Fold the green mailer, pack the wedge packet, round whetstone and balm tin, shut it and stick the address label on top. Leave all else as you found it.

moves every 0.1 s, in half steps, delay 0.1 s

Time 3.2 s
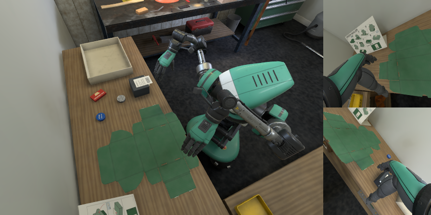C556 R511668427500600500430500428096t515488623i521606624m504606625r487607622l472604602e570667501 L535653315501600500570499571096t515512623i521394624m504394625r487393622l472396602e624646308

hold
R501496502 L501496502
R501488502e493496503 L503488501e496498500
R504480503e488490508 L504476503e494494501
R504470503498500501500e488478512 L504466505498500501500e495484503
R504464503e491466513 L504460505e497474508
R503454501e488456512 L504454503e499466512
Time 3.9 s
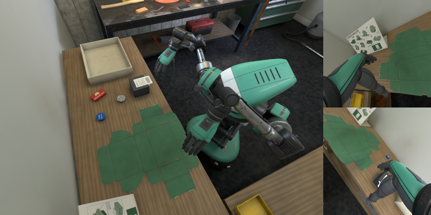C556 R512665427500600499430500428096t515488623i521606624m504606625r487607622l472604602e568665502 L536649316500600500570500571096t515512623i521394624m504394625r487393622l472396602e622644308

R503448501e485452511 L503448501500500500500e498462514
R501444502501500502500e485448511 L500446500e499458516
R501446502e490446511 L500446500e500454518
R500452500e494446512 L501452502e503456516
R502456499e494450510 L500456500e504458514
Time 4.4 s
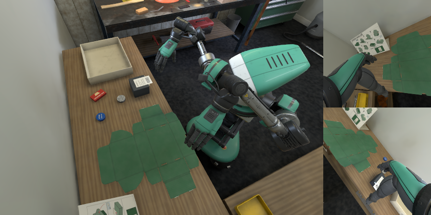C556 R512653428499600499430499428096t515488623i521606624m504606625r487607622l472604602e565652505 L536637316500600499570500571096t515512623i521394624m504394625r487393622l472396602e622634312

R500460500e496452511 L499460498e506460513
R500458500e496452511 L500458500e504458514
R500456500e495450509 L501456502e504458514
R500454500e495450509 L501454502e505456515
R500458500e497452508 L500458500e504458514
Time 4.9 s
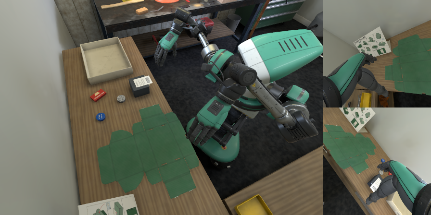C556 R512641428499600499430499428096t515488623i521606624m504606625r487607622l472604602e563640507 L537625317500600499570500571096t515512623i521394624m504394625r487393622l472396602e623623316

R500460500e497454508 L499460498e504460514
R501456497e494454507 L499456498e503458516
R499454498e494452505 L499456498e503458516
R500456500e494454505 L500458500e502460514
R500458500e496454506 L500460500e504460514
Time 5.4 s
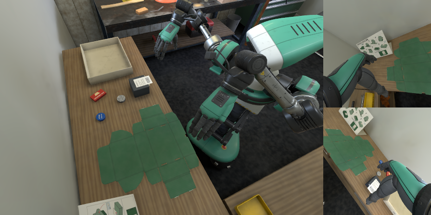C556 R512630427499600499430499428096t515488623i521606624m504606625r487607622l472604602e562627509 L536614316500600499570500571096t515512623i521394624m504394625r487393622l472396602e624612320

R500458500e496454506 L500460500e504458514
R500456500e495452504 L500458500e503456516
R500454500e493454503 L499454498e501456517
R499452498e493452503 L499454498e501456520
R499456498e495452503 L499456498e501458517
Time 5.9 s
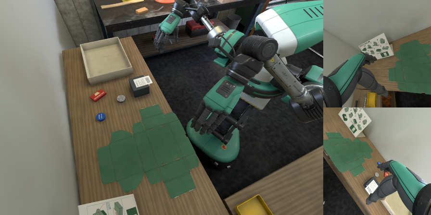C556 R512619428499600499430499428096t515488623i521606624m504606625r487607622l472604602e560616510 L536603316500600500570500571096t515512623i521394624m504394625r487393622l472396602e624602324

R499458498e495454503 L500460500e501458515
R499454498e494456501 L500454500e500456518
R500458500e494458501 L499458498e500458518
R500460500e494460501 L499462498e499462516
R500460500e494460501 L499462498e499462516
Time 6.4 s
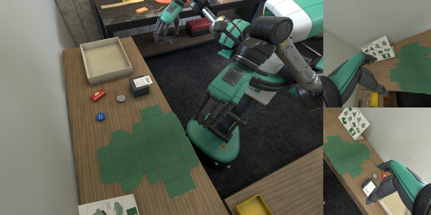C556 R512608427499600499430499428096t515488623i521606624m504606625r487607622l472604602e559605511 L536592316500600500570500571096t515512623i521394624m504394625r487393622l472396602e625591329

R499458498502500499500e493460499 L500458500500500500500e499460516
R500460500e493460499 L502460499e499460516
R500464500e496464500 L499466498e497466512
R499462498e496464500 L499466498e497464512
R499464498e496464500 L500464500500500500500e496466515
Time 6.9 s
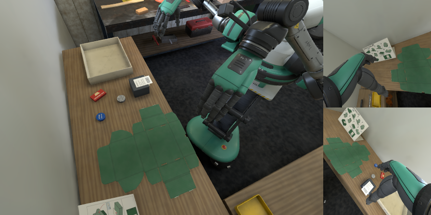C556 R512598427500600500430500428096t515488623i521606624m504606625r487607622l472604602e557595511 L536583316500600500570500571096t515512623i521394624m504394625r487393622l472396602e624582333

R499468498e496466502 L499468498e495470513
R500474500e503462507 L499476498e496476506
R499482498e505468506 L499484498500500500500e498484501
Re504482505 Le497496499
hold
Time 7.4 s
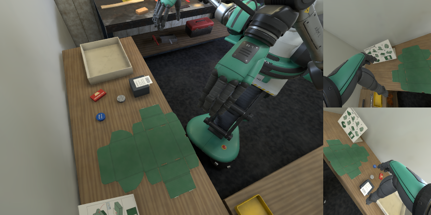C556 R511591427500600500430500428096t515488623i521606624m504606625r487607622l472604602e558586511 L535576316500600500570500571096t515512623i521394624m504394625r487393622l472396602e624575335

hold
hold
hold
hold
B501501498
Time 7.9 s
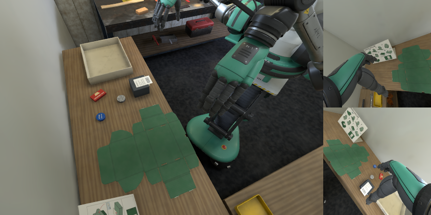C556 R511591427500600500430500428096t515488623i521606624m504606625r487607622l472604602e558586511 L535577315501600500570499571096t515512623i521394624m504394625r487393622l472396602e623575335

B506504489
B515508474
B524513457
L496502491 B532516444
B537519436
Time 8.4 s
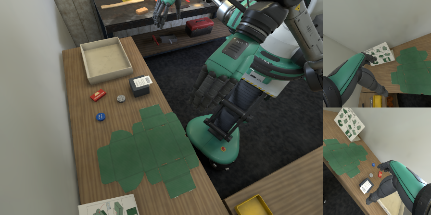C556 R511591431499600500426499433096t515488623i521606624m504606625r487607622l472604602e562586511 L528576318500600500575500567096t515512623i521394624m504394625r487393622l472396602e617575331

B541520431
B541520430
B538519433
B533517441
B526514453
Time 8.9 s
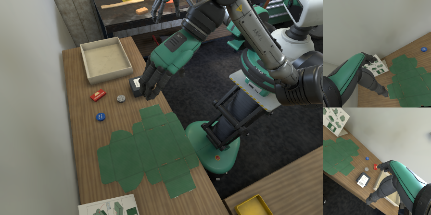C556 R509591439500600500412500452096t515488623i521606624m504606625r487607622l472604602e578586507 L500576325501600500588499548096t515512623i521394624m504394625r487393622l472396602e590575319

B518510467
B509505484
hold
hold
hold
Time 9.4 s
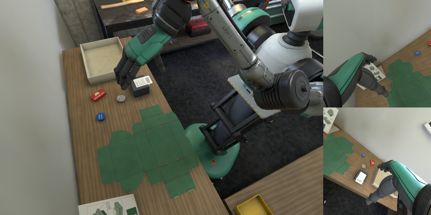C556 R509591443500600500408500461096t515488623i521606624m504606625r487607622l472604602e584586504 L488577331501600500592499539096t515512623i521394624m504394625r487393622l472396602e577575316

hold
hold
hold
L498504496
L494518492502500499500
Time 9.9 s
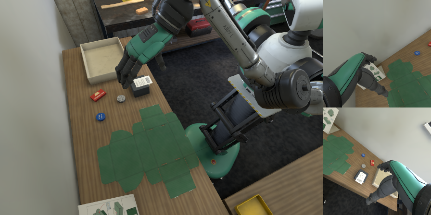C556 R509591444500600500408500461096t515488623i521606624m504606625r487607622l472604602e584586504 L489576332501600500592500539096t515512623i521394624m504394625r487393622l472396602e577575316

L486540480503502496500
L476570463505502496500
L470600446506502493500
Re500500500 L466628432506502493500e492580464
L471652425507504492500e495596461
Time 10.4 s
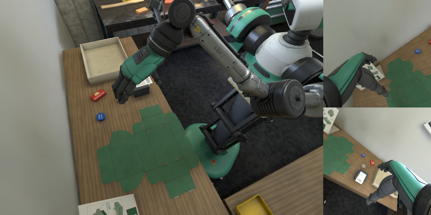C556 R509591444500600500408500461096t515488623i521606624m504606625r487607622l472604602e584586504 L485589326503600502593496538096t515512623i521394624m504394625r487393622l472396602e576582312

L479676419506504490500e504608458
L491694416506502490500e513614458
L505708413504500489500e523618460
L524714415501500488500e536620463
L541716419498502487500e544618468
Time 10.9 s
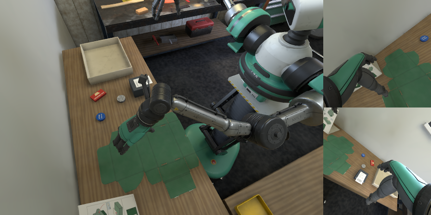C556 R509591444500600500408500461096t515488623i521606624m504606625r487607622l472604602e585586504 L480633306512599508593486535096t515512623i521394624m504394625r487393622l472396602e578608302

L553706426498502487500e552608475
L566696433498502487500e556600478
L573674443497502488500e558588483
L574650451495502489500e558574486
L566622462494502492500e551558491
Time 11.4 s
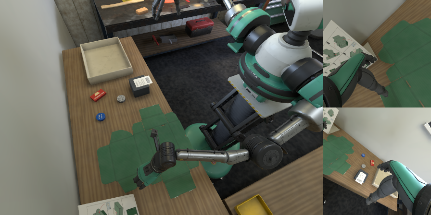C556 R509591444500600500408500461096t515488623i521606624m504606625r487607622l472604602e584586504 L494684288523597506591476534096t515512623i521394624m504394625r487393622l472396602e590635296

L555594472497502493500e541542494
L540562481e530528497
L523532492499500498500
L509510496497500499500
hold
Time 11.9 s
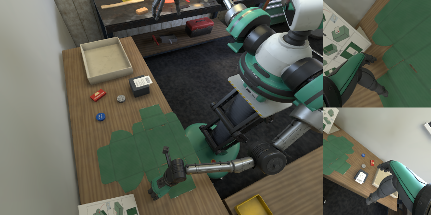C556 R509591444500600500408500461096t515488623i521606624m504606625r487607622l472604602e584586504 L507705281528596504590473533096t515512623i521394624m504394625r487393622l472396602e600645294

L500498500
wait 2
L500500500
R498514492 Lt500496501i500504501m500504500r500505500l500503502
R493548470502500499500 Lt500490501i500510501m500510500r500510500l500507504
R487580449504502498500 Lt500489501i500512501m500512500r500512500l500509505
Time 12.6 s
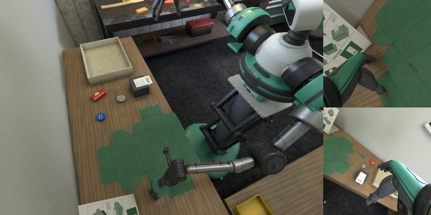C556 R509593443499600500408500461096t515488623i521606624m504606625r487607622l472604602e585586504 L507705281528596503590473534096t515510624i521397625m504396625r488396622l472397603e600645294

R484594439503502496500 Lt500488500i500512500m500512500r500512500l501509504
R483596437503502496500 Lt500488500i500511500m500512500r500512500l501510504
R482596440 Lt500488500i500511500m500512500r500512500l500509502
R484594439504500498500 Lt500487500i500512500m500512500r500512500l500510501
R484594439504500498500 Lt500488500i500511500m500512500r500512500l500512500
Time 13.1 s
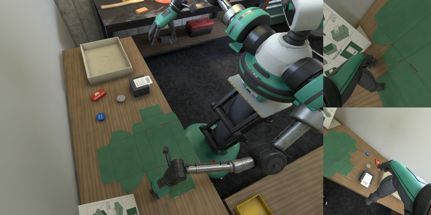C556 R505614430502600503408503462096t515488623i521606624m504606625r487607622l472604602e577589503 L507705281528596503590473534064t515493624i521414626m504413625r488413622l473411609e600645294

R484594439504500498500 Lt500489500i500512500m500512500r500512500l500512500
R484596439504502498500 Lt500491500i500512500m500512500r500512500l500512500
R484596439504502498500 Lt500491500i500513500m500512500r500512500l500512500
R484594439504502498500 Lt500491500i500506500m500505500r500505500l500507500
R484594439 Lt500491500i500505500m500505500r500505500l500505500
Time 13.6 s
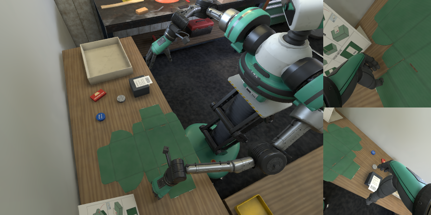C556 R501640413505600506407507463096t515488623i521606624m504606625r487607622l472604602e561604496 L507705281528596503590473534027t515476624i521434626m504433625r488433622l472431609e600645294

R484594439504500498500 Lt500496500m500503500r500503500l500503500
R487596440504500498500e463568446 Lt500499500m500501500
R484594439504502498500e467562445 Lt501490497i500507498m500504499
R484594439 Lt500498500i500501500m500501500
R484594439504500498500
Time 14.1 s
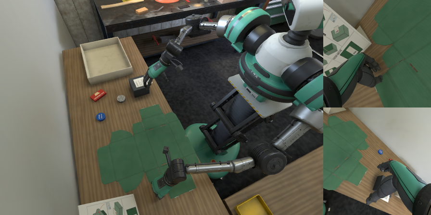C556 R497664398507599508407510465096t515488623i521606624m504606625r487607622l472604602e550622483 L507705281528596503590473534013t516466623i521440625m504437625r488437622l472435609e600645294

R483596442504500498500 Lt499504501
R479594446
R474592450502502499500 Li500499500
R465590459
R458590467
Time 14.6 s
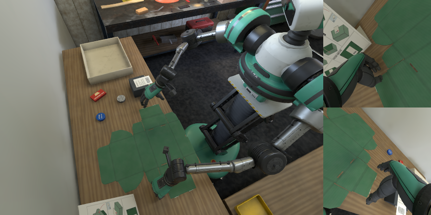C556 R492688384510599511407513466096t515488623i521606624m504606625r487607622l472604602e546636467 L507705281528596503590473534016t515469624i521438626m504438625r488437622l472435609e600645294

R451590477
R457574483e494518459
R474542492
R488512499
hold
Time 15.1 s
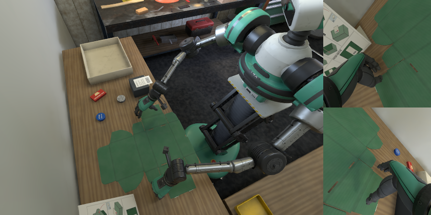C556 R483705379510599511407513466096t515488623i521606624m504606625r487607622l472604602e544643456 L507705281528596503590473534016t515469624i521438626m504438625r488437622l472435609e600645294

hold
hold
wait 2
R499498503
hold
hold
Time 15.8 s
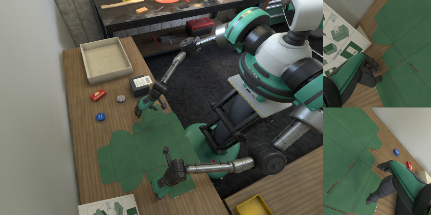C556 R483705379509599511407513466096t515488623i521606624m504606625r487607622l472604602e545643456 L507705281528596503590473534016t515469624i521438626m504438625r488437622l472435609e600645294

hold
R499520498 L498520501
R496540497 L497540499
R496546497 L499546498502500499500
R496534497 L499534498
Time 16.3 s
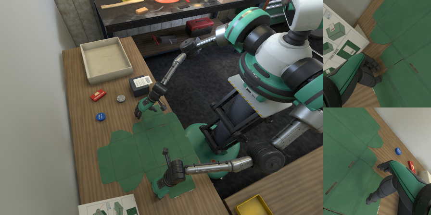C556 R482709379510599511407513466096t515488623i521606624m504606625r487607622l472604602e545644455 L507710281528596503590472534016t515469624i521438626m504438625r488437622l472435609e599645296

R500528500 L500528500
R503530501 L503530501
R504530503 L505530502
Rm501502501 Li501494502
hold
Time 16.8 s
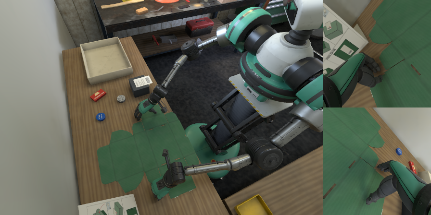C556 R482712379506599509407509466096t515488623i521606624m503605624r487607622l472604602e546646453 L506713280526596503591474533014t515469624i520442624m504439625r488437622l472435609e597644298

Rm502503502 Li501492503
R504524503505498491500m502504502 Li501491503m500497501
Li501490503
Rm502505502 Li501489503
R504522503 L511524504i501488504m499497502
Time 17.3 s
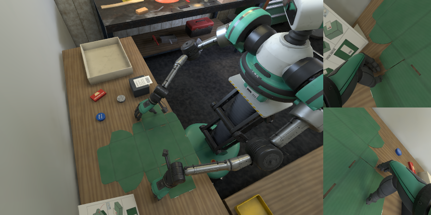C556 R482712379504599510407507465096t515488623i521606624m503605625r487607622l472604602e546646454 L506713280526597503591475534013t515469624i521442624m504439625r488437622l472435609e597645298

R512516506m503505502 L516516506i501487504m499497502
R525512510 L532512511i501487504m499497502
R539510517m503503501 L551512520
R552510522502498490500m503498501 L570516526502498495500m501501499
R562508524 L580520528i501498500
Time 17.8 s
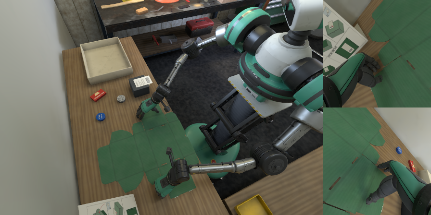C556 R487712381505599510407509465096t515488623i521606624m505617624r487607622l472604602e547646457 L511711283525597503591475534021t515469624i521430627m503435627r488437622l472435609e603648294

R567508525503496492500m501490503 L584520529501496493500i501501500
R568508527503496492500m500488503 L584522529i501505499
R567508528503496492500m500486503e516486543 L583520529501496493500i500506499m500501500
R567510528m500484503 L583520529i500507499
R555510523502498495500m499484502 L567516524501498493500i500506499
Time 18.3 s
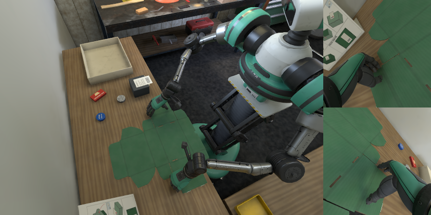C556 R502712387506599510408510462096t515488623i521606624m505613625r487607622l472604602e552644468 L529711289525597504590476537019t515469624i522433626m504437625r488437622l472435609e622656289

R533510513m499485502 L540514514
Rm499486501 Li500503500
R504510503503500492500 Li499502500
Rm500491501 Lm499498500
Rm500493502 Lm499497501
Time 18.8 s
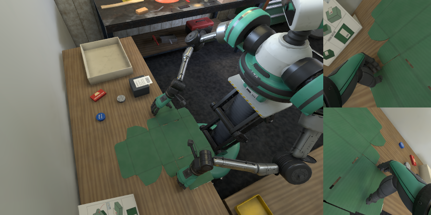C556 R506712389506599510408510461096t515488623i521606624m504603625r487607622l472604602e554643472 L535712292526596504589474537015t515469624i521439625m504440625r488437622l472435609e629657288

Rm500494502
Lm500497501
R506508504m500495502 L506508499m500496501
R503494501 L503492496503498496500i500499500
R505478496502498495500m500495502 L497474495505498497500m500496502e497488488
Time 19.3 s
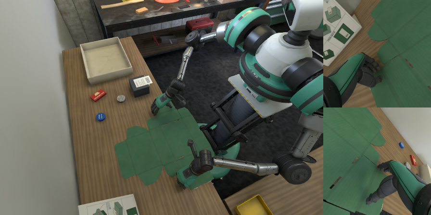C556 R507711389507599510408510461096t515488623i521606624m504604625r487607622l472604602e554643473 L535712292526596504589474537015t515469624i521439625m504439624r488437622l472435609e629657288

R522472472497486499500m500497501 L489468490516496506500m500499501
R546474447492474502500m500504499 L485474487528494513500m500502500
R565484432490466502500m500506498 L488486484536490516500
R567488431491464504500m500506498 L487488482536490516500
R567490431491464504500 L485488483536490516500
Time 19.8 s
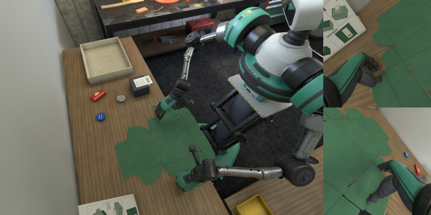C556 R516706378505600507417508445096t515488623i521606624m504604626r487607622l472604602e554643472 L532706290519595525589473536016t515469624i521438625m504437626r488437622l472435609e630656286

R567494431489464505500e498514481 L483490484536490516500
R567502435490470502500 L484490485537490518500
R565516445492478502500 L484490485537490518500
R556528460 L486490485536490516500
R541536474498496501500 L486490485536490516500
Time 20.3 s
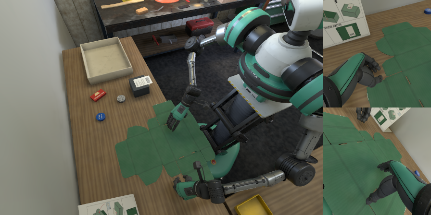C556 R532707362500600500433500426096t515488623i521606624m504606625r487607622l472604602e554648466 L527703287503584555590474535016t515469624i521438625m504437626r488437622l472435609e631657287

R523534487 L485492487536490516500
R507528497 L485492487536490516500
R503516501495500509500 L483492488536490516500
R506514504493500519500 L485492487537490518500
R507512506491500524500m500501501 L483492488537490518500
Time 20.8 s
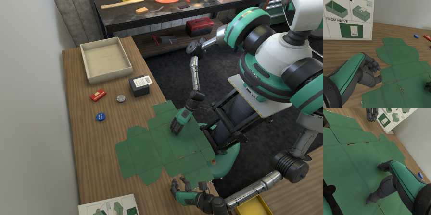C556 R536713360496600498433495426096t515488623i521606624m504606625r487607622l472604602e558652464 L523700284487562578590475535016t515469624i521438625m504437626r488437622l472435609e628658289

R507510506491500527500 L485494487536490516500
R507510506489500528500m501501501 L483494488536490516500
R506510504489500528500 L481494489536490514500
R504510505491498522500 L471500490528492511500
R504510503493498519500t501501500 L460508490517494507500
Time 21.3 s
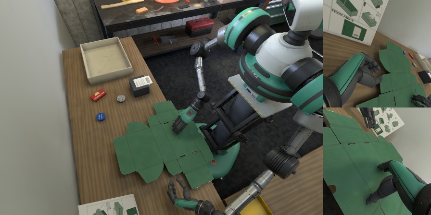C556 R537713360475596490436476427096t514487623i521606624m504606626r487607622l472604602e565655467 L519697282475535590591477535016t515469624i521438625m504437626r488437622l472435609e621658293

R502512504494500516500 L451512490512496506500
R502512504493500517500t502501500m501500500e515506504 L459510493509498505500
R502512504492500520500 L477506498
R502512504490500525500 L486506513
R504512503489500528500 L480506543
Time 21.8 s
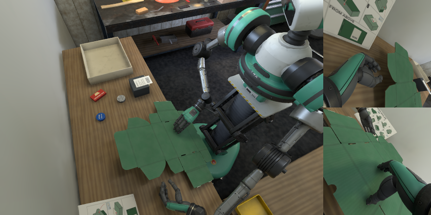C556 R537713360458589483442460429096t514487622i521606624m504607625r487607622l472604602e569657469 L510698281470523593591478535016t515469624i521438625m504437626r488437622l472435609e604646292

R503512501491500524500 L465504572
R500510500495500513500m501499500 L458502589
Rt503501501m501498500 L456502589
L458504589
R494506501502500495500t504502500 L463502575
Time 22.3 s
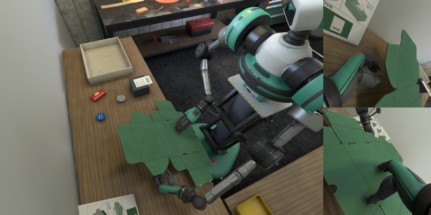C556 R538714360447582479448449432096t514487622i521606624m504608625r487607622l472604602e574659469 L502699297470524593591478535016t515469624i521438625m504437626r488437622l472435609e606655301

R491506500507500481500t504503500m501498501 L479502545
R488504499512500470500m501497501 L492502515
R488504497516500464500t504503501
R488506497516500464500t504504501
R488510499517502461500t504505501m501496501
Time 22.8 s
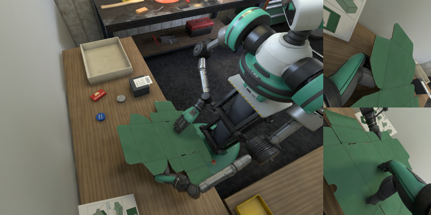C556 R537713360463592485440464428096t516488622i521606624m504608624r487607622l472604602e570658469 L498699307470523593591478535016t514469624i521438625m504437626r488437622l472435609e605657306

R489514501519502460500t502504501m501496502e456482481
R489518501520502459500 Lt502501501
R490522502520500459500
R494528505522500458500t500502501m501495503
R496530506520500464500 Lt502501500
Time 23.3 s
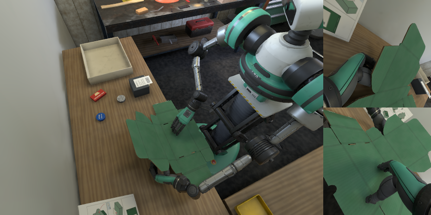C556 R536713359492600496434491426096t518490623i521606624m504607624r487607622l472604602e561654465 L498699307470523593591478535016t514468625i521438625m504437626r488437622l472435609e605657305

R500528509515500475500t499502500 Lt502501500
Lt502501500
Rt498497500m501495504 L497502499
Rt498496500
Rt499496500m501495505
